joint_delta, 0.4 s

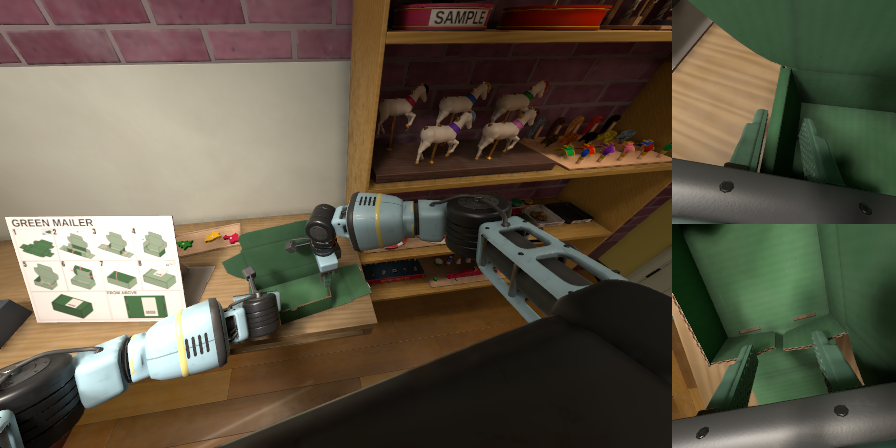R joints 88 23 -97 80 79 -74 -31, 511 -113 71, 2 1 -100, 100 1 2, 53. L joints 70 20 -96 92 12 -83 82, 524 98 31, 69 21 -69, 3 -96 -27, 32. Torso joints 498. Base. Camera 118 -24 630, 71 -23 -66, -30 -95 0

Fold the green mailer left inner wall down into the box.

R490498494490503501492499 L502499501500500498499468 T499 B500500500
